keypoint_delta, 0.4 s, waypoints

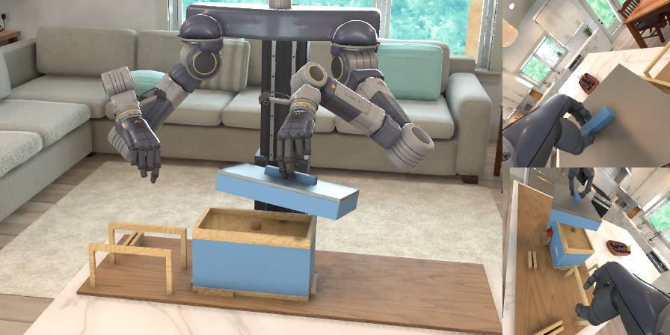R -239 575 1690, 1 100 -1, 58 -1 -81, 17, tips 15 25 125, 15 69 126, 6 44 74, -10 41 66, -22 39 60. L 96 520 1561, 6 96 -26, 37 22 90, 14, tips 15 -33 124, 23 -62 125, 5 -62 125, -10 -43 56, -22 -42 51. Base. Camera 792, 0 31 95, 100 -1 0

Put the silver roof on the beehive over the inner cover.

R499500501497500503503500495t500500500i500500500m500500500r500500500l500500500 L443502506495497490514502514t501475490i498514495m500513494r500500500l501500500 B500500500
